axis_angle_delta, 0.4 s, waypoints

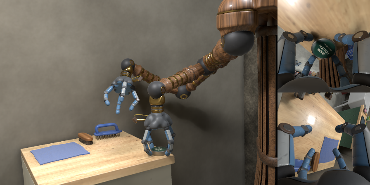R 669 72 210, -4 71 -70, 89 34 29, 99, tips 0 -60 179, 60 0 179, 0 59 179, -60 0 179. L 439 189 21, 0 0 -100, 79 -61 0, 92, tips 0 56 178, 55 0 178, 0 -55 178, -55 0 178. Camera 115 1513 476, 29 -95 -13, -96 -29 -6

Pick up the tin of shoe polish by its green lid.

right position: 0.0 0.0 0.0; thumb: 0.0 0.0 0.0; index: 0.1 0.0 0.0; middle: 0.0 0.1 0.0; ring: -0.1 0.0 0.0
left position: 0.0 0.0 -0.3; rotation: 0.11 -0.76 -0.64 0.1; gripper: 8.6; thumb: 0.0 -0.5 0.1; index: -0.4 0.0 0.1; middle: 0.0 0.4 0.1; ring: 0.4 0.0 0.1
